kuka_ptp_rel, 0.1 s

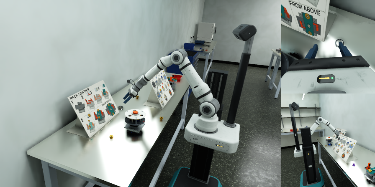R joints 98 35 100 -114 -28 -97, 60 -665 103, 35 -55 -76, -84 -55 1, 72. Torso joints 484. Base. Camera 1376 111 763, -84 -40 -36, -45 89 4

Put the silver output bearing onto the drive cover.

PTP_REL {A1 0.98, A2 1.95, A3 -1.43, A4 1.06, A5 0.63, A6 -0.43}
